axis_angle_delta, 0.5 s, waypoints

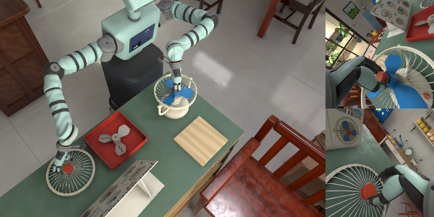R 414 -737 98, 0 0 -100, 22 -98 0, 58, tips 12 4 105, 18 74 106, 3 75 106. L 489 -92 181, 0 1 -100, -86 51 1, 24, tips 13 -22 104, 17 -58 105, 3 -58 105. Base. Camera 1000 -688 1230, -38 37 -85, 69 72 1

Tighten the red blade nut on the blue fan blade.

right position: -0.1 -0.1 -0.1; gripper: 5.9; thumb: 0.0 -0.1 0.0; index: 0.0 0.0 0.0; middle: 0.0 0.0 0.0
left position: 0.1 0.1 0.0; rotation: 0.00 0.01 -1.00 62.7; gripper: 0.9; thumb: 0.0 -1.0 -0.2; index: 0.0 0.7 -0.2; middle: 0.0 0.4 -0.1
base: 0.0 -0.1 0.0
